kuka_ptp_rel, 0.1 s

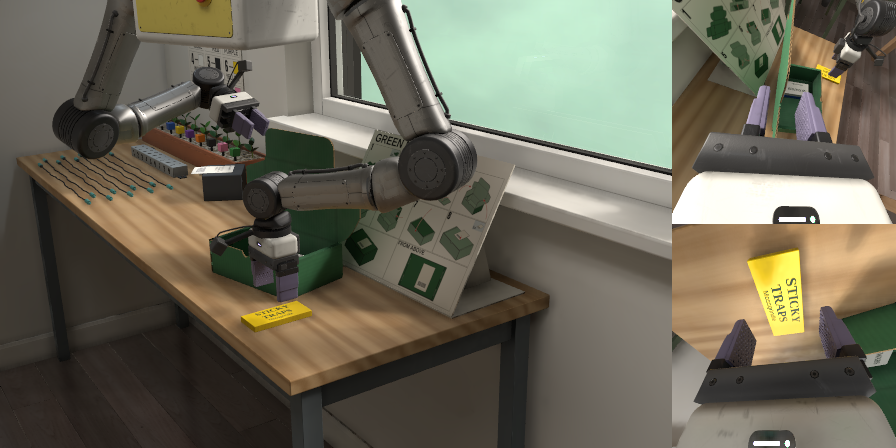R joints 7 32 -107 113 -2 -80 119, -10 -104 846, 0 0 -100, 24 97 0, 80. L joints -28 15 13 128 85 -96 101, 221 193 1066, -1 -91 -42, -100 0 1, 34. Torso joints 577. Base. Camera -932 -1156 1421, 68 66 -31, 69 -73 -3

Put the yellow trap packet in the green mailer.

R: PTP_REL {A1 -0.04, A2 -0.38, A3 -0.12, A4 -1.87, A5 -0.04, A6 1.48, A7 0.24}
L: PTP_REL {A1 0.07, A2 0.01, A3 -0.02, A4 -0.05, A5 -0.01, A6 0.00, A7 0.00}
